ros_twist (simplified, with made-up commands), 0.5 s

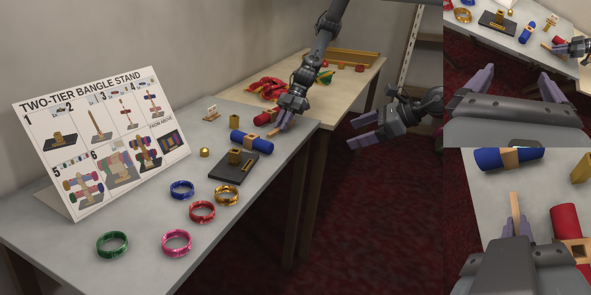R 391 -172 22, 63 23 -74, 34 -94 0, 15. L 403 158 139, 45 -68 -58, -77 -62 15, 94. Base. Camera 1122 706 532, -43 -77 -47, -88 48 1

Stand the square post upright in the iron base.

right_twist: {linear: {x: 0.018, y: 0.010, z: 0.113}, angular: {x: -0.39, y: -0.16, z: 0.52}}
right_gripper: {position: 0.000}
left_twist: {linear: {x: 0.000, y: 0.000, z: 0.000}, angular: {x: 0.00, y: 0.00, z: 0.00}}
left_gripper: {position: 0.094}
cmd_vel: {linear: {x: 0.000, y: 0.000}, angular: {z: 0.000}}
